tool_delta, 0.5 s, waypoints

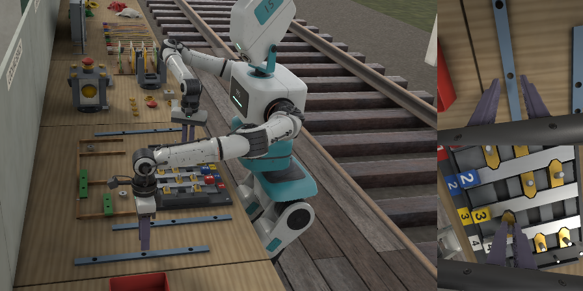R -59 876 1710, -1 100 0, -99 -1 15, 11. L -151 897 1161, 0 100 0, -25 0 97, 38. Base. Camera 953, 3 44 90, 100 -7 0

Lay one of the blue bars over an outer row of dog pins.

R500500528501500500489 L501500541500501500500 B500500500
